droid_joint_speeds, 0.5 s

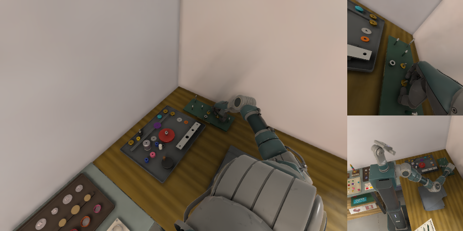R joints -19 44 40 71 62 -53 -29, 337 -657 10, 1 -1 -100, 95 -31 1, 15, tips 17 26 107, 17 68 108, 6 43 72, -10 41 62, -21 39 56. Torso joints 763. Base. Head -46 48. Camera 106 -63 682, 47 -48 -75, -72 -70 0

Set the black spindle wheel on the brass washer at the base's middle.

[-0.03, 0.02, 0.03, 0.05, -0.01, -0.04, 0.04, 0.85, 0.000, 0.000, 0.000, 0.000, 0.000, 0.000, 0.000, 0.000, 0.000, 0.000, -0.002, 0.006, 0.001, -0.001, 0.006, 0.000, 0.000, 0.000, 0.000, 0.00, 0.00]
